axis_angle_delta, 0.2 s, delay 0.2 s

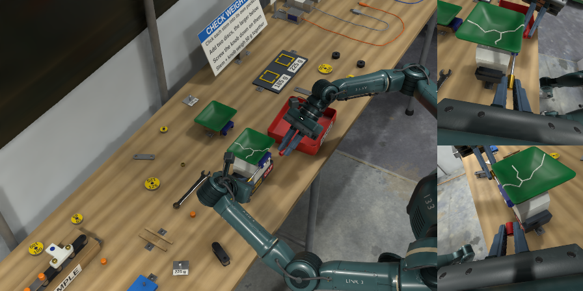R 548 -101 101, 31 70 -65, 91 -41 0, 14. L 598 65 105, -11 -76 -64, -99 14 1, 12. Base. Camera 148 1003 1395, 33 -59 -73, -90 -44 -6

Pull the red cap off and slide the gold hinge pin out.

right position: -1.9 1.2 -1.5; rotation: 0.02 0.00 -1.00 17.7; gripper: 0.0
left position: 0.6 4.3 0.1; rotation: 0.34 -0.37 -0.87 0.2; gripper: 0.0
base: 0.0 0.0 0.0
